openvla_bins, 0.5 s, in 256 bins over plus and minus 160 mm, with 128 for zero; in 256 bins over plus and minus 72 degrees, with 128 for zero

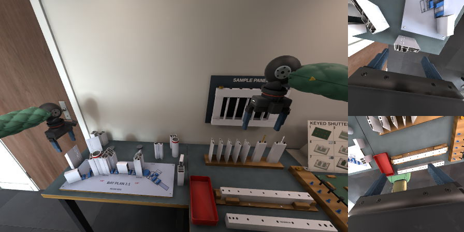R 339 42 495, 0 89 46, 100 3 -6, 110. L -618 163 730, 0 89 46, -7 46 -89, 88. Base. Camera 638, 0 -89 -46

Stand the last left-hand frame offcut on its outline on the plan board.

128 128 128 128 128 128 255 127 144 136 128 127 128 203 128 128 128
